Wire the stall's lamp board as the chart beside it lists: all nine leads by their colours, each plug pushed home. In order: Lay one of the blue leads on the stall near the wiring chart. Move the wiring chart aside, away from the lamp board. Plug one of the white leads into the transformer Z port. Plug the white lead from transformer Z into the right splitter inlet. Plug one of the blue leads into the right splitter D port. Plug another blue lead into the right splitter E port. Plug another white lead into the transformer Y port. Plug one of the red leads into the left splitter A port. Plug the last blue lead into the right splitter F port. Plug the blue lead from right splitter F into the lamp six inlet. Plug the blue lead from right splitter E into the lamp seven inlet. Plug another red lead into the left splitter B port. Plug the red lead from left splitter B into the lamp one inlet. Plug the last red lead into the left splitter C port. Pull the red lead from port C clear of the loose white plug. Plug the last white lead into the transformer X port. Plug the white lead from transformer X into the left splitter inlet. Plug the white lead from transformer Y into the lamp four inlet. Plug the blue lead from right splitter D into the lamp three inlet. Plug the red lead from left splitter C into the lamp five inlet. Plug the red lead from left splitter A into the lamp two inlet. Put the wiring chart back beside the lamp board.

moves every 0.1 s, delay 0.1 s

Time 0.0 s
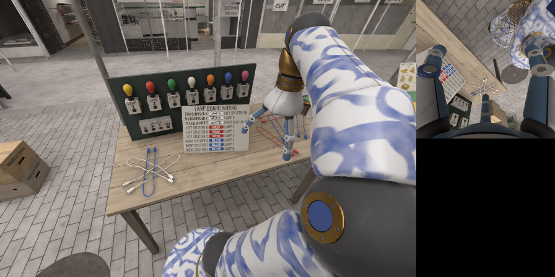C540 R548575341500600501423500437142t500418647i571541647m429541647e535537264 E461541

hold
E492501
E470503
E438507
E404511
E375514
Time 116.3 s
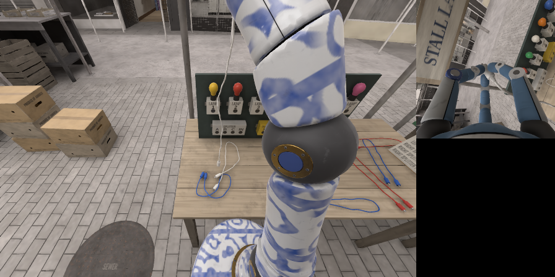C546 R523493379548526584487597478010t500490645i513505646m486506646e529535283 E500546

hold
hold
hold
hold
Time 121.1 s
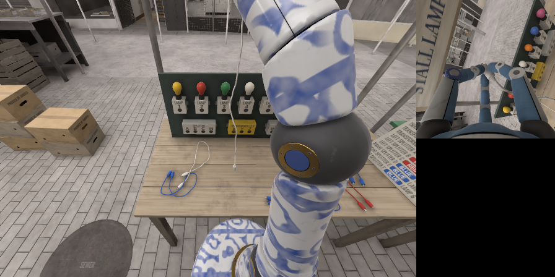C546 R530500384549531582484595473010t500490645i513505646m486506646e535534283 E500546

R527518509495501503500e514500497
R530518508495501503500e515499497
R533518507495500503500i489497495e516499496
R534518505494500503500e517500495
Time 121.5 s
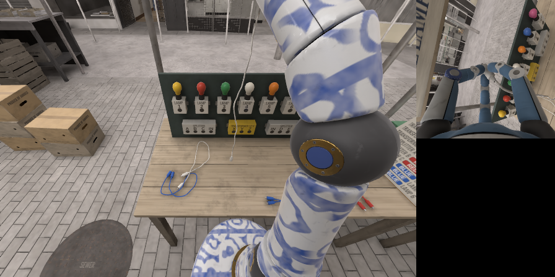C546 R542507388548538579481593468010t500490645i513505646m486506646e541534281 E500546

R535517502494500504500e517500496
R536516500494500504500e518500495
R538515498495500504500e520501495
R540514495494500504500e524502496
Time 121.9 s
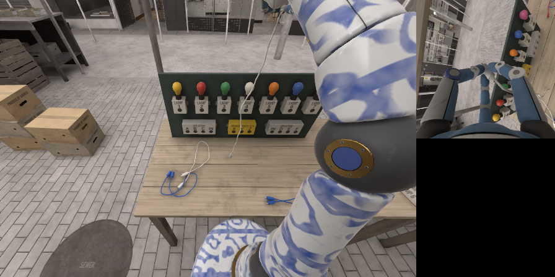C546 R556515389546546576476589460010t500489645i513505646m486506646e548534279 E500546

R544514491493500504500i488498494e528504496
R549513486492500504500e532505496
R556511478492500505500e536508494
R562508468490499506500i489498495e539511493
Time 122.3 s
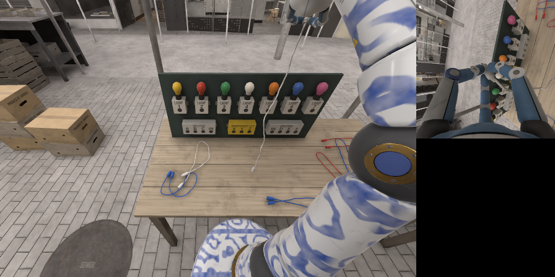C546 R574521384543556571472583451010t500489645i513505646m486506646e561536276 E500546

R563503458490499506500e536512493
R554499457491499506500e526509495
R537498465493500504500m511497494e514506498
R520498478495500502500e506502500
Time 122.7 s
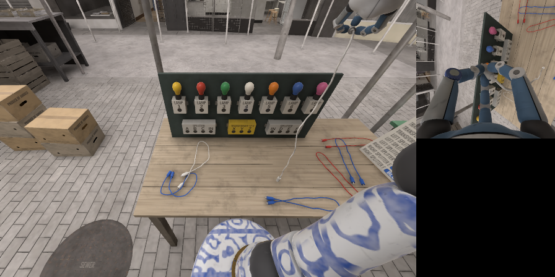C546 R597522368536568564466573441010t500489645i513505646m486506646e573540273 E500546

R508499490
hold
R500500500499501500500
Rm511497495
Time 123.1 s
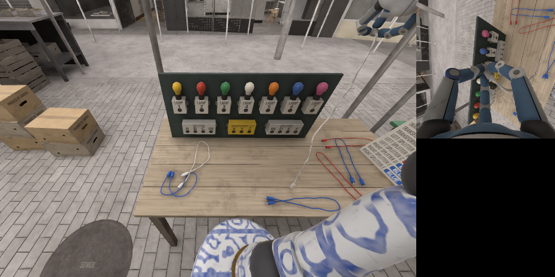C546 R601522364535570562465571439010t500489645i513505646m486506645e573540273 E500546

hold
hold
R500500500
R500501500i490499496m510498496
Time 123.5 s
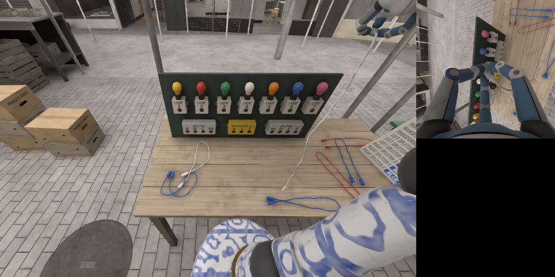C546 R601522364536571561465571439010t500489645i513505646m486506645e573540274 E500546

R499503500t500499500i491499496m509498496
R498505500
R498506500i492500497m508499497
R498506501
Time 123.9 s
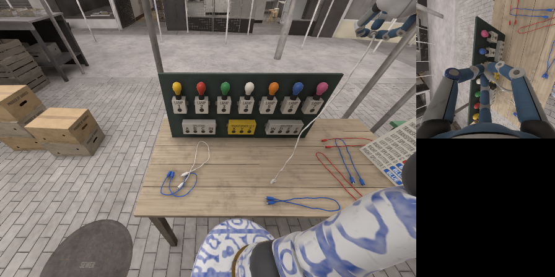C546 R601523364536571561465571439011t500489645i513505646m486506646e574540271 E500546

R498505501
R498505500
R498505500t500499501i493500497
R498505500m508499497
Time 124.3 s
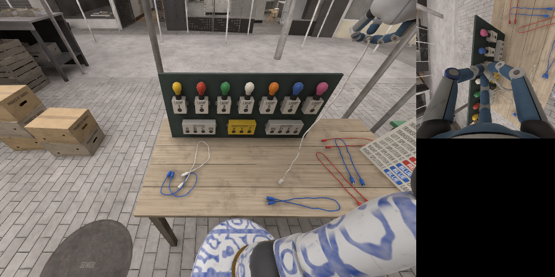C546 R600526364536571561465571439011t500488645i513505646m486506646e575540269 E500546

R498506501
R498506501t500502499i494499498m506499498
R498505500
R495509501
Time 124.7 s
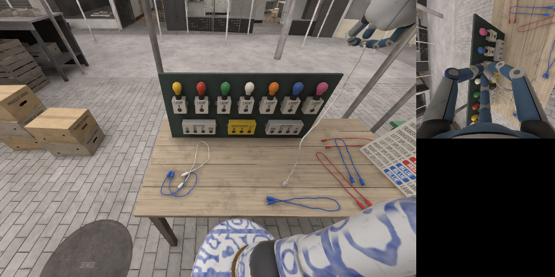C546 R599528365536571561465571439012t500488645i514506646m486506646e576541267 E500546

R486519505
R478527508
R475531508
R475531508500499501500
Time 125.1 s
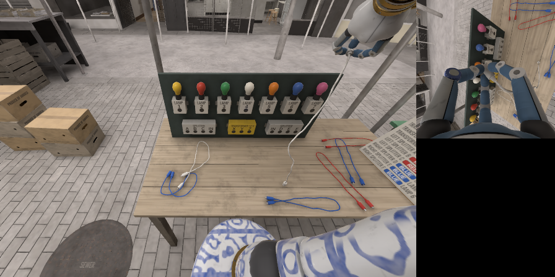C546 R593537367536570561465571439012t500489645i514506646m486506646e578541262 E500546

R476531508
R475533509
R473538510
R472541510
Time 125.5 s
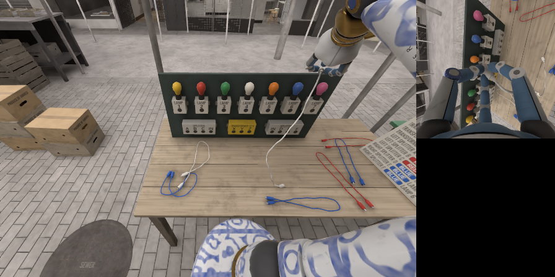C546 R581553371536570561465571439012t500489645i514506646m486506646e578541260 E500546

R471543510e493496500
R471543510
R471543510
R476537508
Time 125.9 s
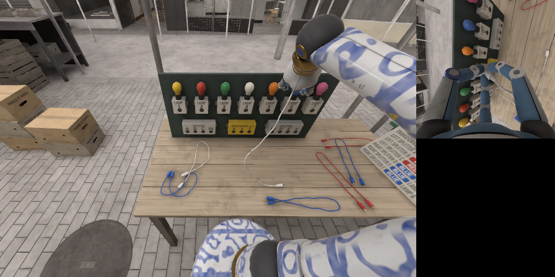C546 R571569375536570561465571439012t500489645i514506646m486506646e575539261 E500546

R487520504
R496506501
hold
R500499500
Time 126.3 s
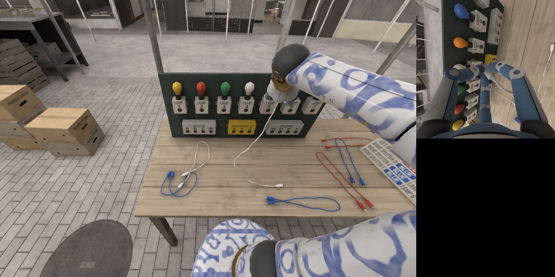C546 R566577377535570562465571439012t500489645i514506646m486506646e573539262 E500546

hold
hold
R501499500
hold
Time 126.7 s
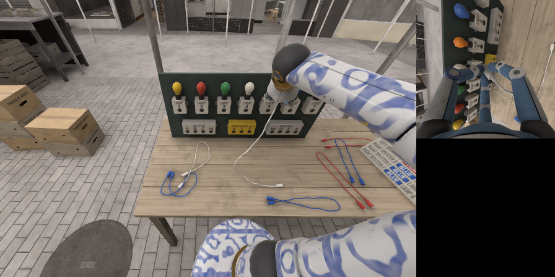C546 R566577377535571562465571439012t500489645i514506646m486506646e574539262 E500546

R500499500
hold
hold
hold
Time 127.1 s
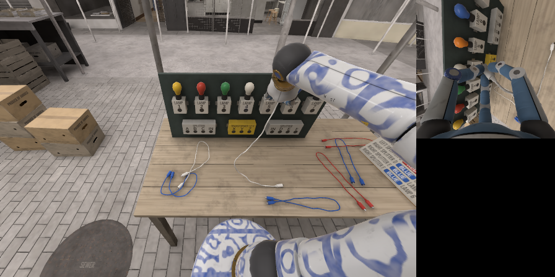C546 R566577377535571562465571439012t500489645i514506646m486506646e574539262 E500546

hold
R501500500
R505501502500501499500
R513503506500502498500e504503506
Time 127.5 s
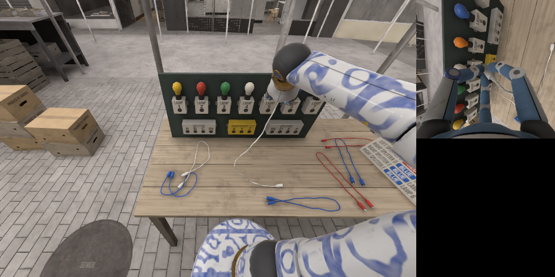C546 R566577377535571562465571439012t500489645i514506646m486506646e573539262 E500546

R524508511500502497500e513507512
R536516518500502496500e522512518
R545526525500502494500e529518525
R547542535500501491500e534527534
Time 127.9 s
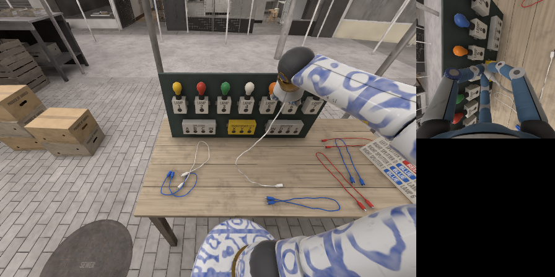C546 R581583384542568560467573440012t500489645i514506646m486506646e582544270 E500546

R542562543500497489500e534534542
R527580548500492488500e529537546
R505591546501486488500e521537547
R483594539502482489500e513535545
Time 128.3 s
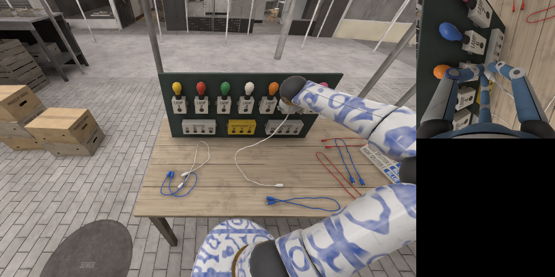C546 R592613403546562564486576437011t500489645i514506646m486506646e593558288 E500546

R468589528503480490500e507534541
R461580518503480492500e504532537
R459571510503481494500e502531532
R460561503502482496500e501529527
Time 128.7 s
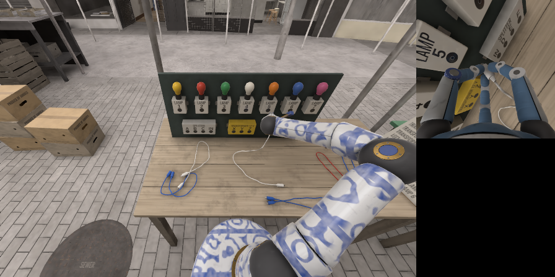C546 R580643412536555575510578438011t500489645i514506646m486506646e595572305 E500546

R464551499502485496500e500527522
R470540496502488497500e500523518
R478530496501491498500e500517512
R487517497500494499500e500510507
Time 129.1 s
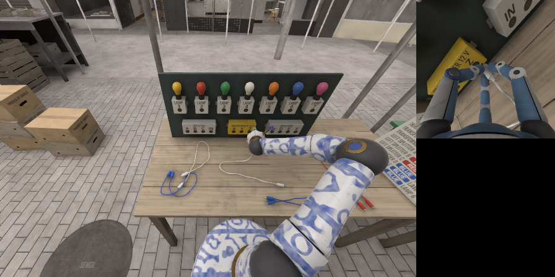C546 R565663412522551583527579444011t500489645i514506646m486506646e595581313 E500546

R494507498500497500500e500504502
hold
hold
hold
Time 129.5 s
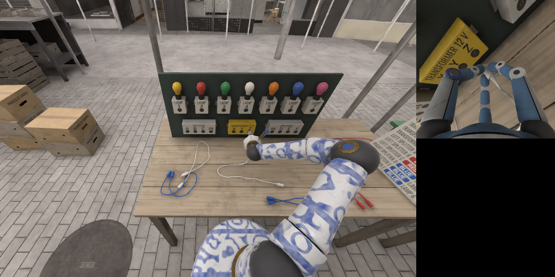C546 R564665412520551584528579445011t500489645i514506646m486506646e595582313 E500546

R500500508499500500500
R500500516t500503499i490497496m509496496
R500500519498499500500t500504498i489496495m511496495
R501500517498499500500i489496494
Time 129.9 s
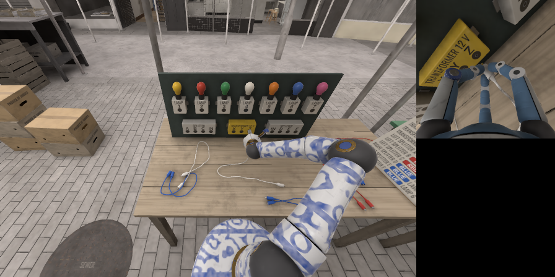C546 R564665416520552583528578444010t500490644i513505646m486506646e593583316 E500546

R501499511
hold
Ri489497495m512497495
hold
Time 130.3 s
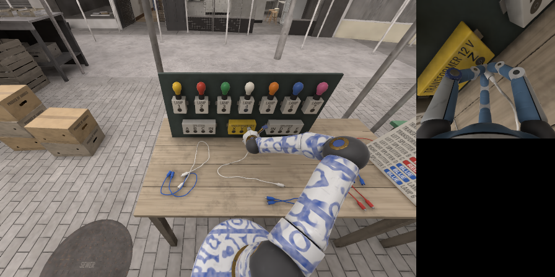C546 R564665420519553582529577443009t500491644i513505646m486505646e591583317 E500546

R500500500m512497494
R500500502501499500500
R500500504503499500500
R501500505
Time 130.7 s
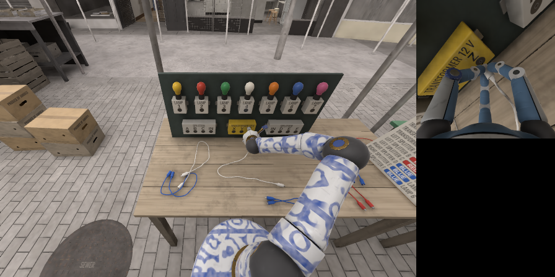C546 R564665421518552583529578445009t500491644i513505646m486505646e592584317 E500546

R500500505
R500499505
R500499504
hold
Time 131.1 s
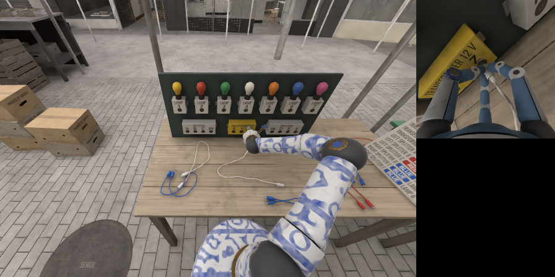C546 R564665422518551584529579446009t500491644i513505646m486506646e591585318 E500546

Rm511497495
Ri488497495
hold
Ri487497494m512496494
Rm513496494
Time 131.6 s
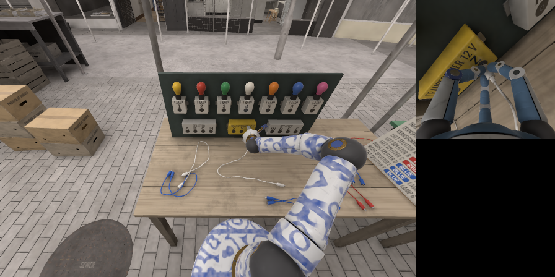C546 R564665422518551584529579446009t500491644i513505646m486506646e591585318 E500546

R500499503500499500500i487496493
R500499504
R500499504i487496494
R500499505
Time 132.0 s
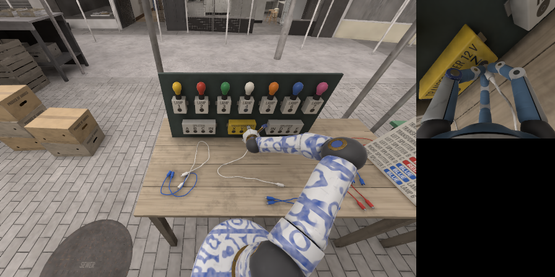C545 R564665423518552584529579446009t500492643i513505645m486506646e591585318 E500546

R500500505m513497494
R500500505
hold
Rm513496494
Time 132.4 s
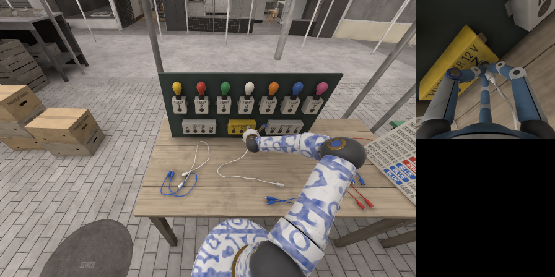C545 R564665423518552584529578445009t500492643i513506646m486507646e591585318 E500546

hold
Ri490497496m510497496
R500500502t500501500i497499499m504499499
R500500500t500499500i501500500m499500500
Rt500498500i501501500m499501500
Rt500497500i501501500m499501500
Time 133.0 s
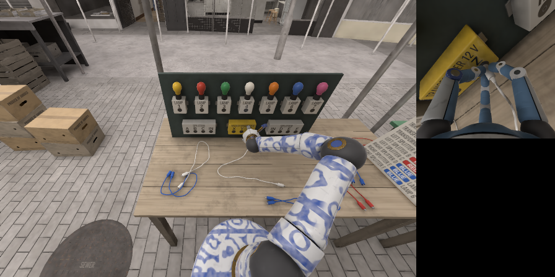C546 R564665423518551584529579446012t500491643i515507646m485507646e591585318 E500546

Rt500497500i501501499m498501499
R501500500501500500500t500493501i505503500m495503500
R502503497506500500500t500489502i507505500m493505500
R502506495512499500500t500489503
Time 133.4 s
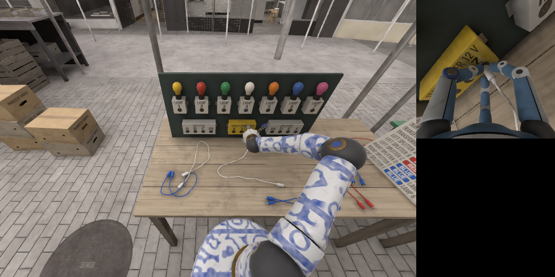C546 R564665423518549585530580448023t500484644i518509646m481510646e593586318 E500546

R502508494515498500500t500492502i503503501m498502501
R502508495515498500500
R501505496510499500500
R500502498505500500500t500499500
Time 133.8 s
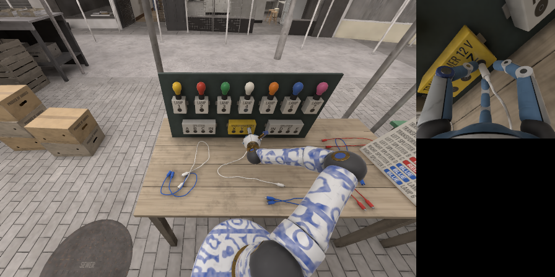C546 R564668421516533593530588464033t500476646i522512647m478512647e599599315 E500546

hold
hold
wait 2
R500500500
R500501500
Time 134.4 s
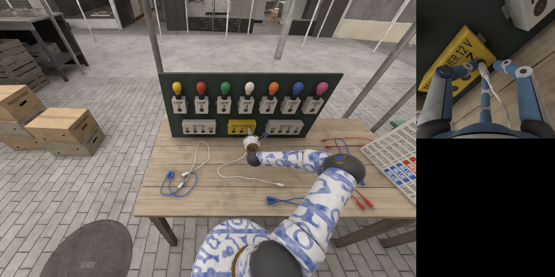C546 R564668421516531594530589465033t500476646i521512647m478512647e600600316 E500546

hold
hold
hold
R499499500499500500500
R499498500498501500500t500502501i497499500m503499500
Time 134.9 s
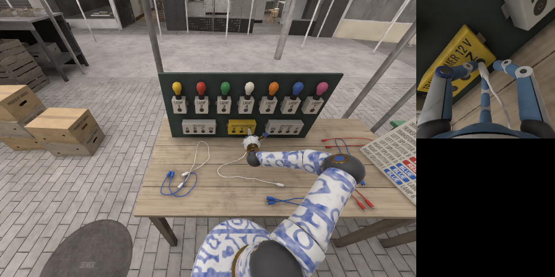C546 R564668421516532594530589465033t500476646i521512647m478512647e600600316 E500546

Rt500504501i495497500m505497500
Rt500505500m505497500
Rt500506500i495497500m505497500
Rt500506500i495497500m505497500
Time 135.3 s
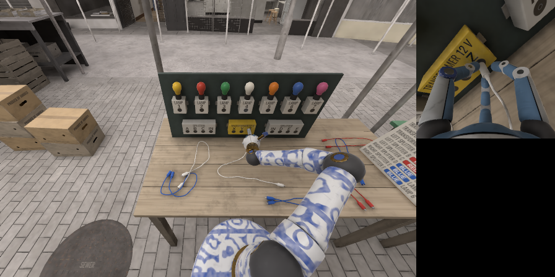C546 R564668421517533593530588464021t500482647i516509647m484509647e599599316 E500546

Rt500505500i495497500m505497500
Rt500501500i495497500m505497500
Rt500500499i495497499m501499499
Ri497498499
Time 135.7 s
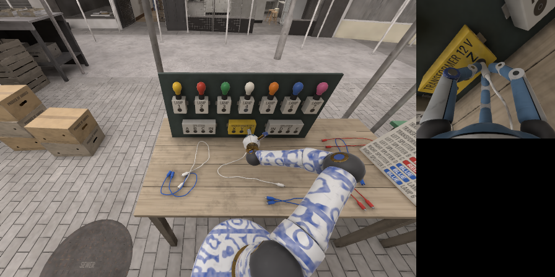C546 R564668421517533593530588464015t500483647i512507647m486508648e599599316 E500546

Rt500513494i487493492m515492491
Rt500522489i478488484m526486483
Rt500522488i476487482m527485481
R500500500499500500500t500522488i475486482m527484481
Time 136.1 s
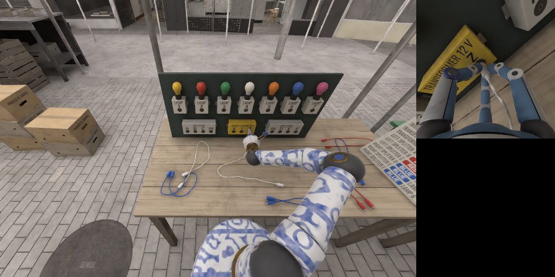C546 R564667421517533593530588464011t500485646i510505646m488507646e599599316 E500546

R501500501496499500500t500524486i472485478m530483477
R501499502494497500500t500526484i470483475m532481474
R501499505t500527483i469483473m534481472
R501500509m534480472
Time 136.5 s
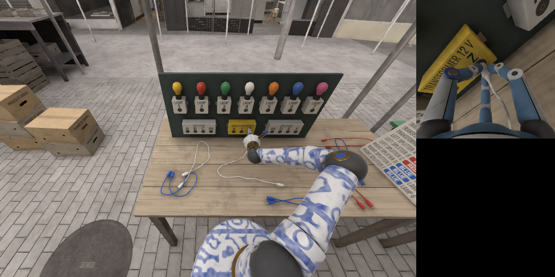C545 R564667422514537592531586460010t500486645i510506646m488507646e599595316 E500546

R500501513499500500500i469482473
R500501515
R501501512498500500500
R501501510498500500500
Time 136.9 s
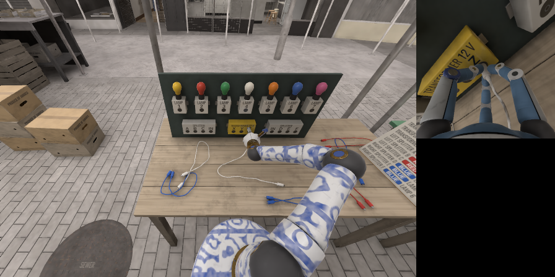C545 R564667424514539591531586459010t500488645i510507646m488508646e597595318 E500546

R500502505
R500502500501500500500
R500502500
hold
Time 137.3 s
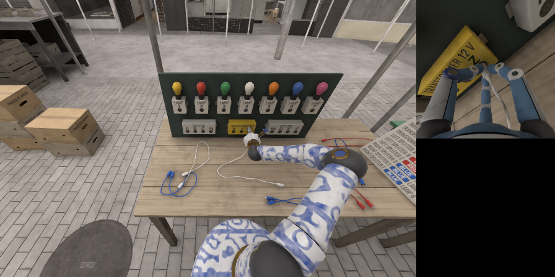C546 R564667423514538591531586459010t500487645i510506646m488507646e598595316 E500546

hold
Rt500514493i482490489m519489489
Rt500501500i499500500m501500500
Rt500499500i501500500m499500500
Rt500499499i501501499m499501499
Rt500499499i501501499m499501499
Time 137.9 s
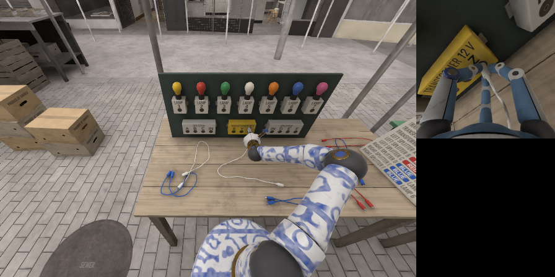C546 R564667423514538591531586459014t500484646i512507646m487509647e598595316 E500546

Rt500498500i501501500m498501500
Rt500490501i509505500m492504500
Rt500488501i509505500
hold
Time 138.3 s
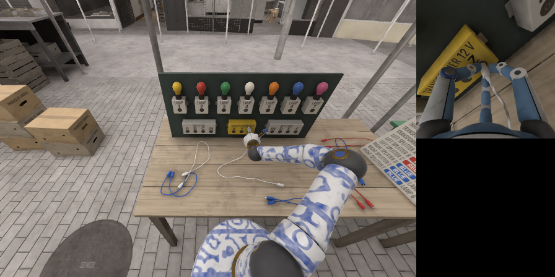C546 R564667423514539591531586459028t500478645i518511646m481511646e598595316 E500546

Rt500494501
R499497498t500496502i501501501
R498493493t500496502
R496486483t500501500i497498499m503498499
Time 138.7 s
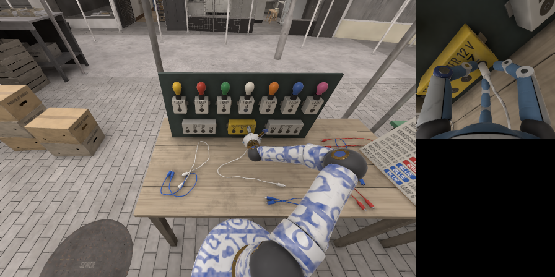C546 R564667422514539591531586459035t500473646i522513646m479513646e598594315 E500546

R492478471t500502500i501500500m499500500
R490472464
R489471462
R491477471
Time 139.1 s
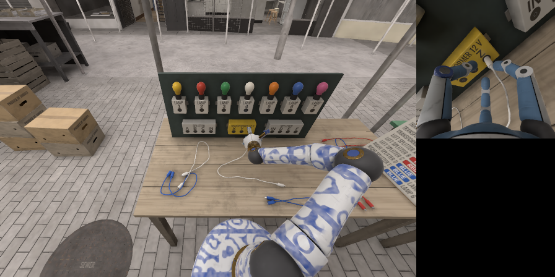C546 R560656408514539591531586459035t500474647i522513646m478513646e599582308 E500546

R496489485
hold
hold
hold
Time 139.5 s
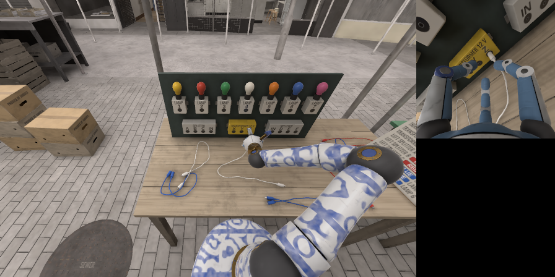C546 R559653404514539591531586459035t500474647i522513646m478513646e599579306 E500546

R498499500500499499500
R495498501500496497500
R488496503500491492500e498497501
R478493504500484486500e495493502
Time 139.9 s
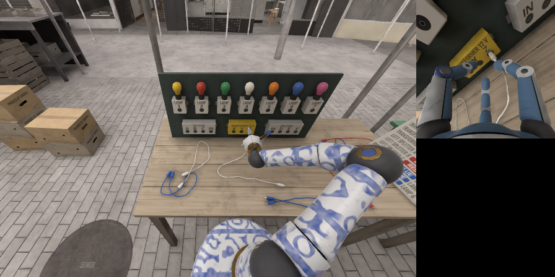C546 R558653405512538592535585460035t500474647i522513647m478513646e599578306 E500546

R469492504500477479500e491488502
R460491501500470473500e488484501
R453491498500464467500e485481500
R449493492502458461500e483478499
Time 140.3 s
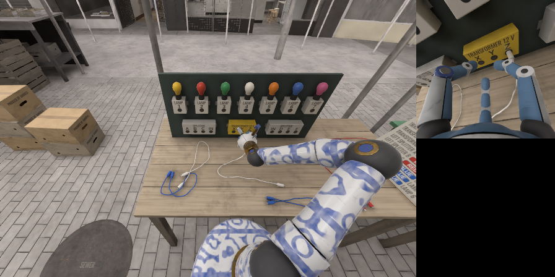C546 R543650406492538592572566479035t500474647i523513647m478513646e594572307 E500546

R447497484504453455500e480476498
R449502476506448451500e478474497
R454507468508444447500e476473495
R465513461509440444500e474473493
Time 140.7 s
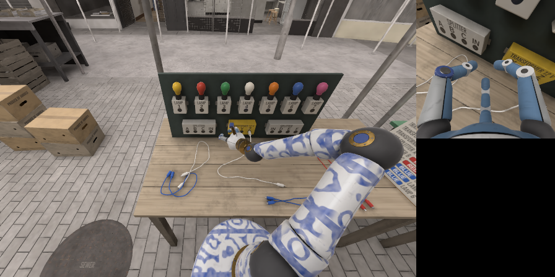C546 R521650398461550578591507541035t500474647i523513647m478513646e584561306 E500546

R479517456509437443500e473474491
R493518453509434442500e471474490
R507519448507429440500e466473489
R521516445504424436500
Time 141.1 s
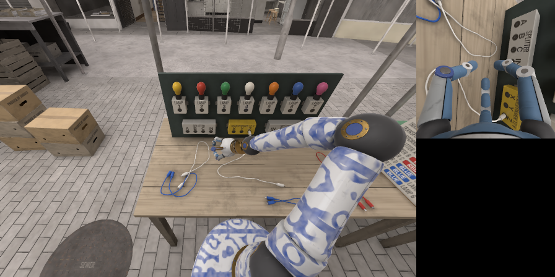C546 R514658379458578547504450587035t500474647i523513647m478513646e571550302 E500546

R537505451500423433500
R552488466497428432500
R559469483495437434500
R557451497494447437500
